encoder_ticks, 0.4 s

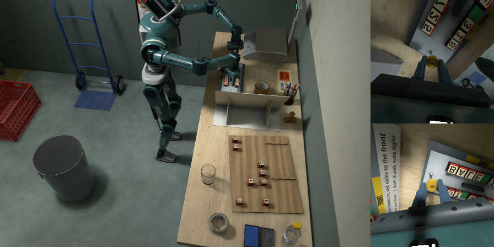R joints 96 24 -111 81 -82 73 -155, 526 -120 101, 1 0 -100, -49 87 -1, 26. L joints 87 34 -97 84 88 -81 159, 520 169 99, 0 0 -100, -95 -31 0, 26. Torso joints 497. Base. Camera 520 -1734 1560, -13 64 -76, 99 17 -3
3141,2326,785,2968,1118,2874,281,26,3036,2433,946,3007,3053,1123,3853,26,497,0,0,2048

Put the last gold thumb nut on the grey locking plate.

3120,2330,777,2967,1102,2854,282,0,3013,2424,942,2985,3040,1142,3844,0,497,0,0,2048
